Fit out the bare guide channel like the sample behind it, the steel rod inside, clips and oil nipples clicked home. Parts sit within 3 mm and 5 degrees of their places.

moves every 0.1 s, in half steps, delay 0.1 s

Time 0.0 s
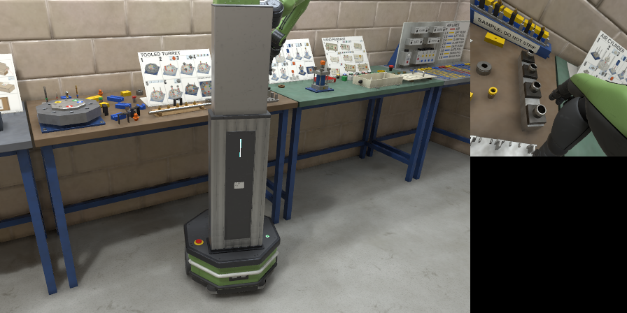C525 R548614793500600500484500599096t515488623i521606624m504606625r487607622e590503767

hold
E492500
E472498
E442496
E410494
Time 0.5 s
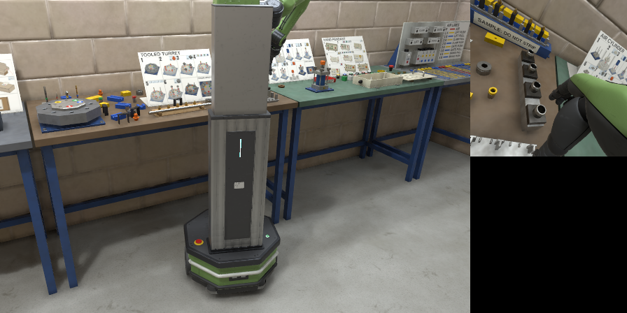C525 R548614793500600500484500599096t515488623i521606624m504606625r487607622e590503767

E381493
E360491
E347490
E345490
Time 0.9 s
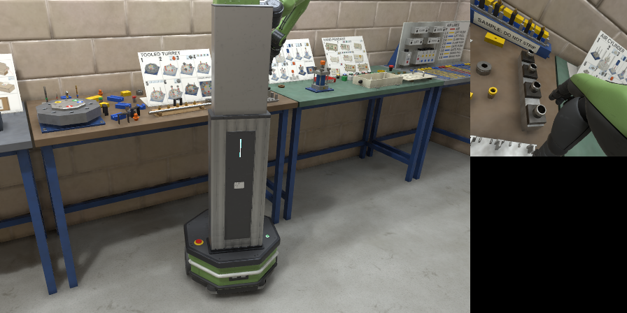C525 R548614793500600500484500599096t515488623i521606624m504606625r487607622e590503767

E352491
E370492
E396493
E429495
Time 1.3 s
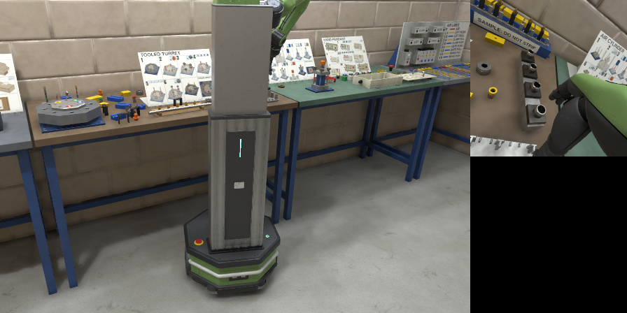C525 R548614793500600500484500599096t515488623i521606624m504606625r487607622e590503767

hold
hold
hold
hold
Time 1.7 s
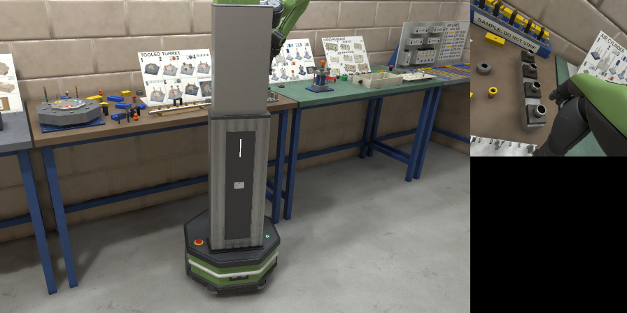C525 R548614793500600500484500599096t515488623i521606624m504606625r487607622e590503767

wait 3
R500496500
R500484500e500486500
R500472500e496470502
R500468500e498468501
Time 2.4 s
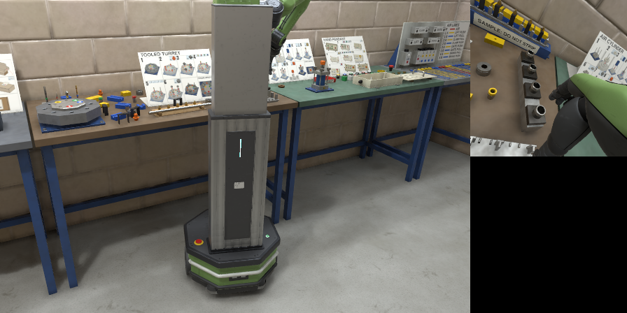C525 R548611793500600500484500599096t515488623i521606624m504606625r487607622e590499767

R499480498e500480500
hold
R500500500
hold
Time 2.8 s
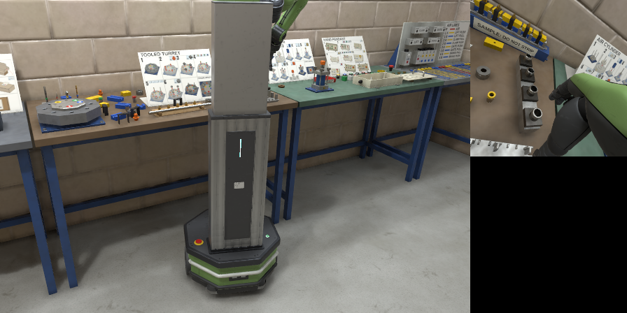C525 R548608793500600500484500599096t515488623i521606624m504606625r487607622e590497767

hold
hold
B499500503
B494500512
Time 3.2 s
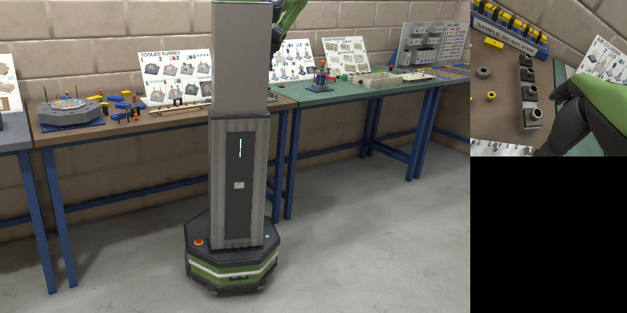C525 R548608793500600500484500599096t515488623i521606624m504606625r487607622e590497767

B488500525
B481499539
R497498497 B475499550
B471498559
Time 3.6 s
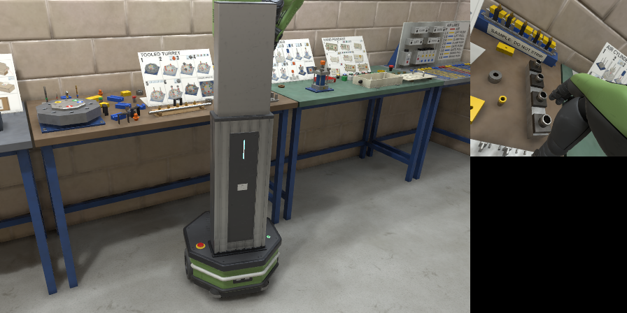C525 R537608790500600500473500596096t515488623i521606624m504606625r487607622e582497769

R499498498 B467498566
B464498572
B463497575
R500498498 B463497577
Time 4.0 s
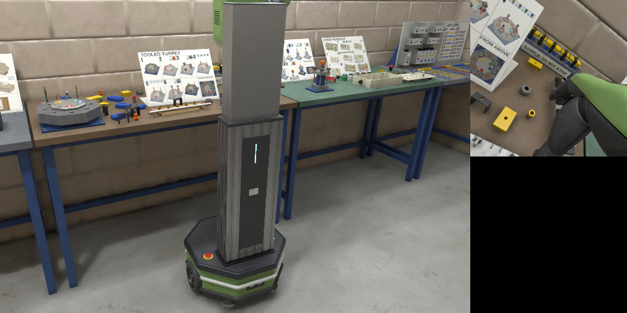C525 R520608783500600500456500590096t515488623i521606624m504606625r487607622e570497770

B464497573
B466498568
B469498563
B473498555
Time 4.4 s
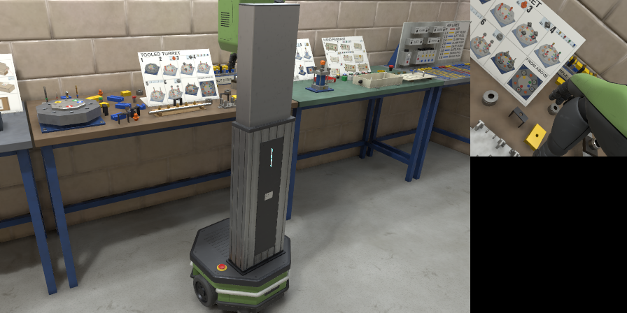C525 R501608770500600500438500578096t515488623i521606624m504606625r487607622e552496768

B477499545
B483499531
R502500502 B490499520
R502502502
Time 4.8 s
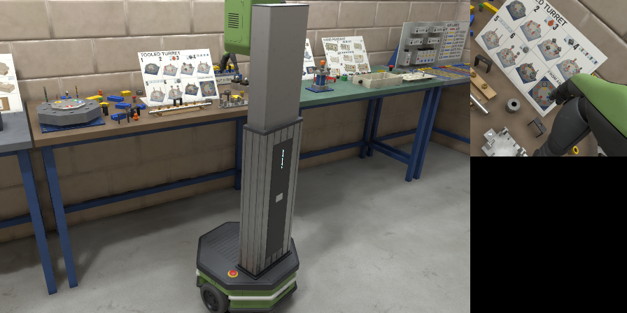C525 R493608761500600500428500570096t515488623i521606624m504606625r487607622e542496765

R502502502 B500500506
B501500511
B500500520
B500500528
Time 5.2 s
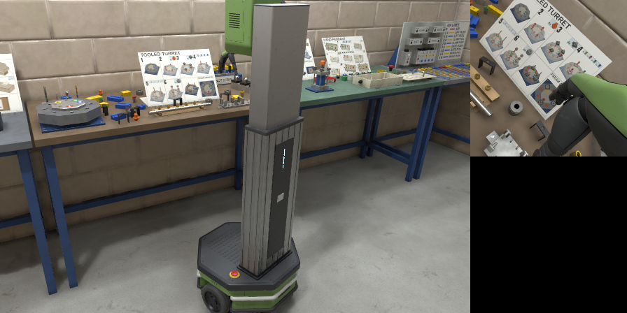C525 R490608760500600500427500568096t515488623i521606624m504606625r487607622e541497765

R496498497 B500500535
B500500541
B500500547
B500500553
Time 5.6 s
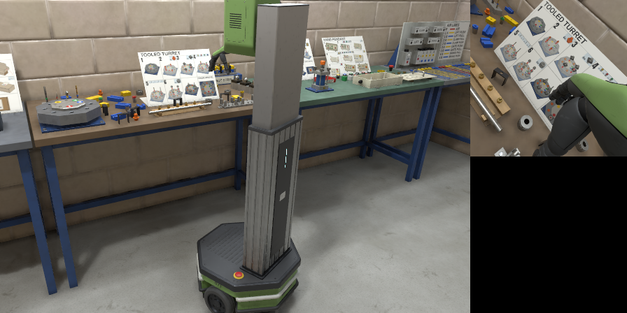C525 R477608756500600500420500560096t515488623i521606624m504606625r487607622e528497767

B500500559
B500500564
B500500568
R498500499 B500500572
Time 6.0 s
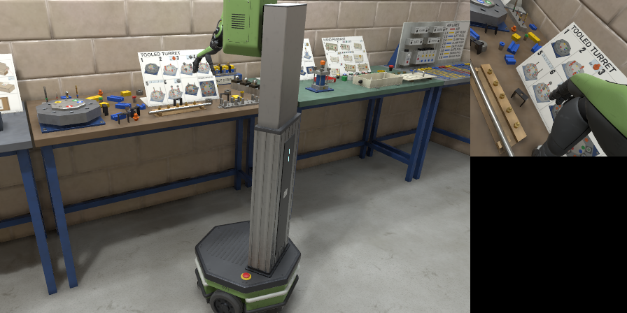C525 R457608747500600500410500544096t515488623i521606624m504606625r487607622e506497766

B500500576
B500500579
B500500582
B500500584
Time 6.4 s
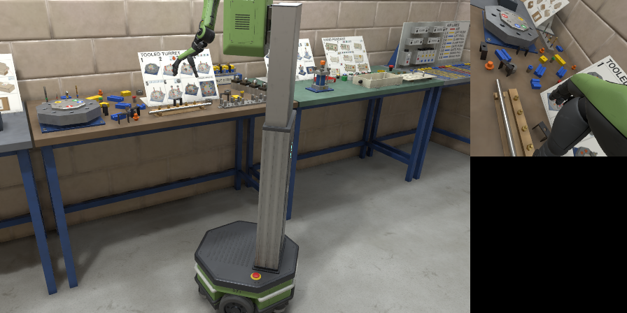C525 R435608729500600500402500522096t515488623i521606624m504606625r487607622e478496760

B500499585
B500499585
B500499584
B501499583
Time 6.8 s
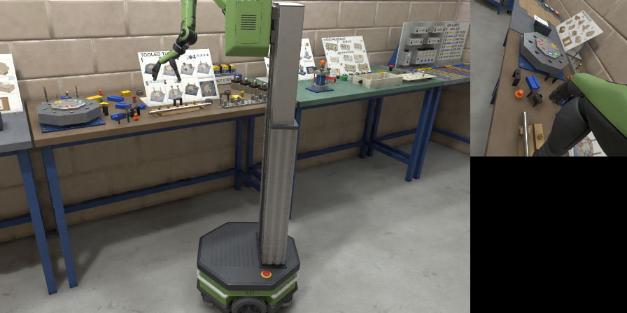C525 R416608705500600500400500497096t515488623i521606624m504606625r487607622e450496746

B501499581
B500499579
B500499576
B500499572
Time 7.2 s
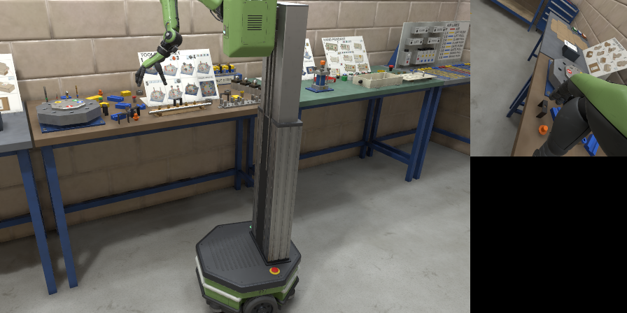C525 R403608675500600500405500470096t515488623i521606624m504606625r487607622e423496720

B500499568
B500499563
B501499557
B501499552
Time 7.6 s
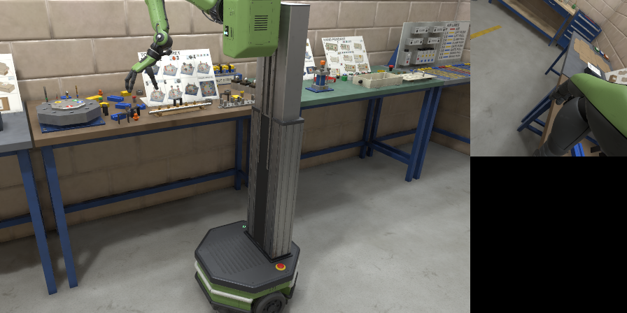C525 R399608655500600500411500454096t515488623i521606624m504606625r487607622e412496705

B501499546
B500499539
B500499532
B500499525
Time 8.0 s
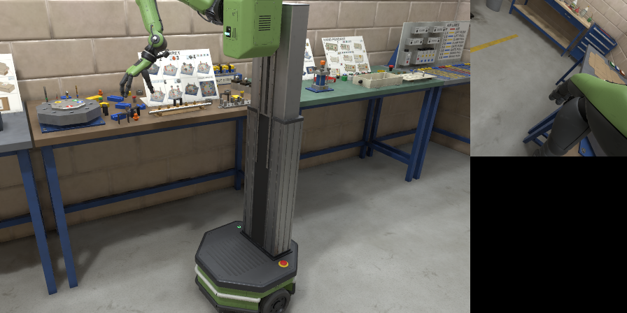C525 R398608639500600500418500443096t515488623i521606624m504606625r487607622e404496689

R500500502 B501499517
R500500504 B501499510
R500500502
hold
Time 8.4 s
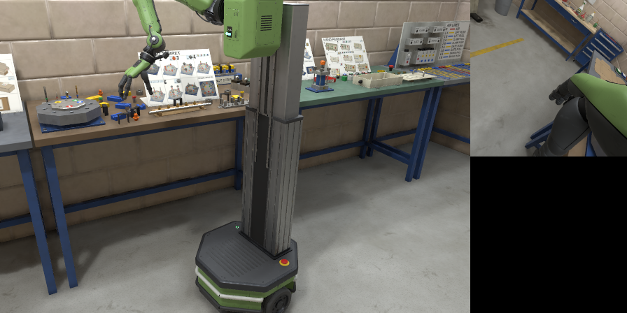C525 R399608633500600500421500439096t515488623i521606624m504606625r487607622e402497683

hold
B500500500
Ri499500500m500496500
Ri497500500m500476497r500484501
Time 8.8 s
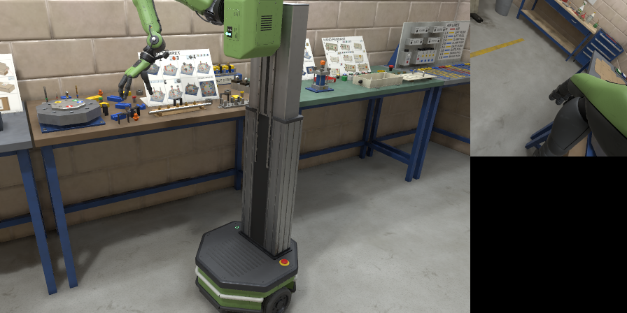C525 R399608633500600500421500439096t515488623i521606624m504605625r487607622e402497683

Ri496500500m501450480r500456492
Ri496500500m502447456r502439465
Ri497500500m502468458r503455448
Rm501489476
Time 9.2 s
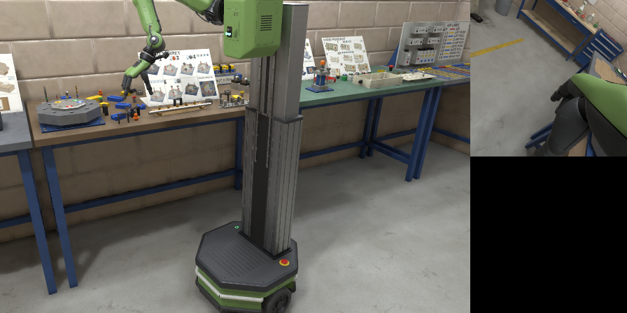C525 R399608633500600500421500439074t515488623i516605624m505548592r489548598e402497683

hold
Rm500499495r500500494
Rt500502501i500498501r500501496
R494498504494504498500t500510501i500489501
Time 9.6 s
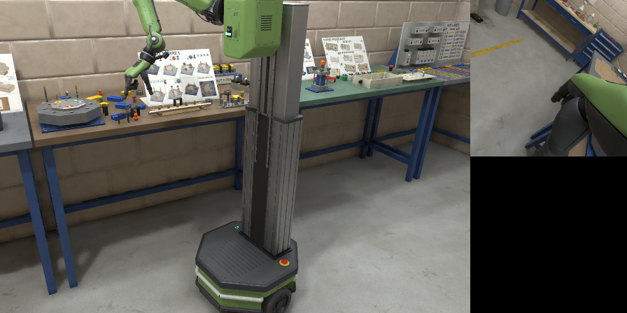C525 R399608633500600500421500439071t515488623i515604624m506543576r490540568e402497683

R484498508486508494500t500512501i500488501
R462500517478512489500t500513501i500488500
R437506527470512487500i500489500
R425512532472506489500i500495500
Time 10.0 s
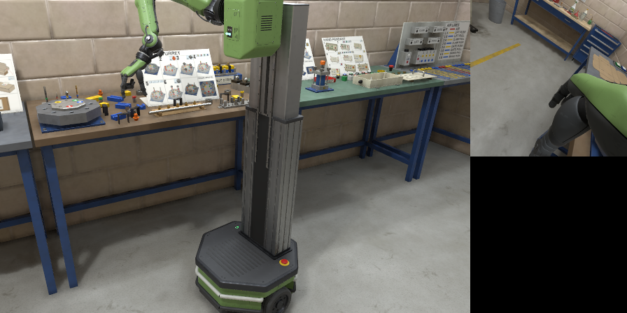C525 R393608635505599488417498445049t515503627i515589626m506543575r490540566e405501696

R423516536478498491500t500503498i500496500
R423516540490488494500t500507499i500498500
R423514548500480496500t500507500i500489499m500500499r500500499
R428514566498484496500t500501500i500499500m500500499
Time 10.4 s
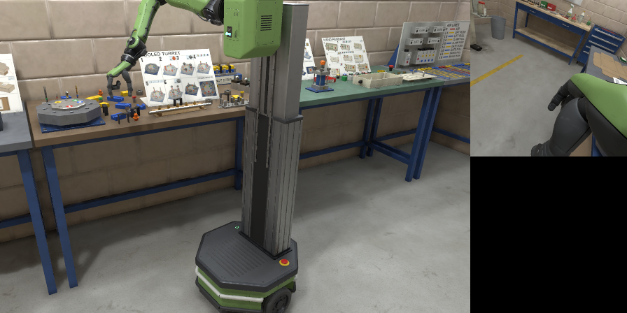C525 R377611643512596476419496441039t515509624i515583626m506543574r490540566e412513715

R436514585490492494500t500502500m501500500
R444514601488500494500m500500501
R451512607490502496500
R463514609494504496500
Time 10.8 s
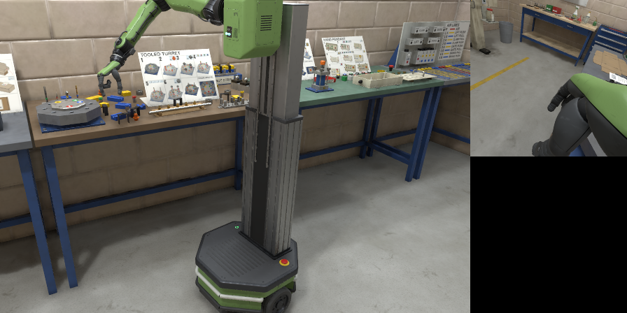C525 R363614662518594471422495438037t515511624i515582626m506543574r490540566e415519721

R473514609496506498500
R487520612496506498500
R501524614496506498500
R509524616496508498500
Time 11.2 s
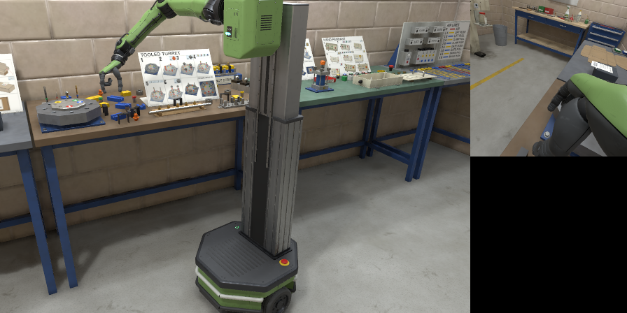C525 R359618686518592466419494441036t515512624i515582626m506543575r490540566e421527727

R511522614500508500500
R511518612504510502500
R511512612508510502500
R517514610514508500500
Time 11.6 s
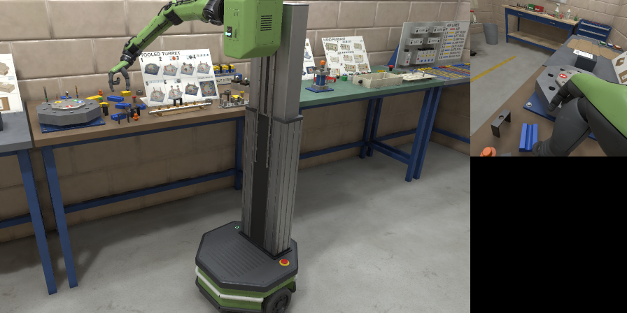C525 R361622711515592465416494447036t515512624i515582626m506543575r490540566e428535732

R530518605518504498500
R546526597522500495500
R556534587524498491500
R562546571514506494500
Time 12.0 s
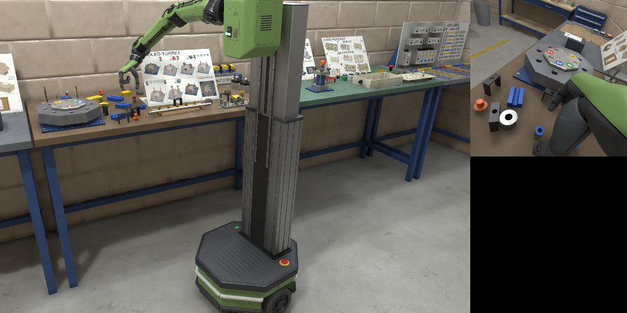C525 R368627734517596478414503448036t515512624i515582626m506543575r490540566e431538734

R563556557502516502500
R551554537494522506500
R534546519492520506500
R518528504494514504500
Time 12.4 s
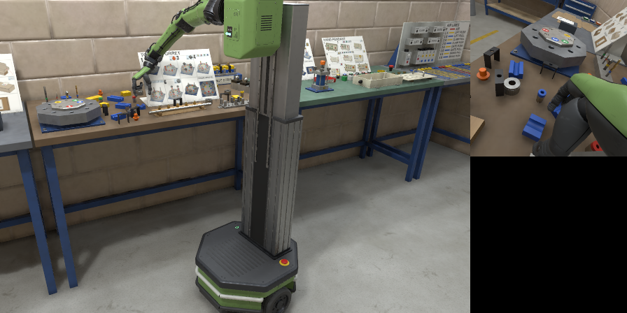C525 R381639745512596476408502460036t515512624i515582626m506543575r490540566e442547739

hold
R498500498
hold
hold
